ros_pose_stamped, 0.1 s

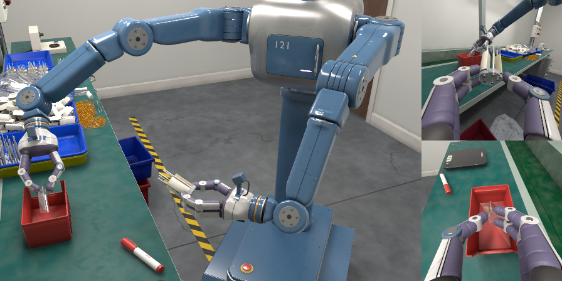R 722 -470 100, 60 52 -61, 65 -76 -1, 9, tips 0 -15 146, 12 12 147, -12 10 147. L 622 -118 111, 0 -100 0, -100 0 0, 35, tips 0 26 145, 12 -27 147, -12 -25 147. Camera 1336 231 668, -81 -34 -47, -39 92 0
right_pose: {position: {x: 0.7218, y: -0.4699, z: 0.0998}, orientation: {x: -0.843, y: -0.311, z: -0.411, w: 0.155}}
right_gripper: {position: 0.0088}
right_thumb: {thumb_x: 0.0000, thumb_y: -0.0146, thumb_z: 0.1456}
right_index: {index_x: 0.0115, index_y: 0.0123, index_z: 0.1471}
right_middle: {middle_x: -0.0115, middle_y: 0.0103, middle_z: 0.1465}
left_pose: {position: {x: 0.6223, y: -0.1183, z: 0.1108}, orientation: {x: 0.500, y: -0.500, z: 0.498, w: 0.501}}
left_gripper: {position: 0.0347}
left_thumb: {thumb_x: 0.0000, thumb_y: 0.0258, thumb_z: 0.1453}
left_index: {index_x: 0.0115, index_y: -0.0267, index_z: 0.1469}
left_middle: {middle_x: -0.0115, middle_y: -0.0253, middle_z: 0.1465}

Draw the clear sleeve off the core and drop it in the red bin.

right_pose: {position: {x: 0.7217, y: -0.4696, z: 0.0997}, orientation: {x: -0.843, y: -0.311, z: -0.411, w: 0.155}}
right_gripper: {position: 0.0204}
right_thumb: {thumb_x: 0.0000, thumb_y: -0.0227, thumb_z: 0.1456}
right_index: {index_x: 0.0115, index_y: 0.0208, index_z: 0.1471}
right_middle: {middle_x: -0.0115, middle_y: 0.0199, middle_z: 0.1465}
left_pose: {position: {x: 0.6222, y: -0.1182, z: 0.1107}, orientation: {x: 0.500, y: -0.500, z: 0.498, w: 0.502}}
left_gripper: {position: 0.0200}
left_thumb: {thumb_x: 0.0000, thumb_y: 0.0189, thumb_z: 0.1437}
left_index: {index_x: 0.0115, index_y: -0.0207, index_z: 0.1457}
left_middle: {middle_x: -0.0115, middle_y: -0.0205, middle_z: 0.1455}
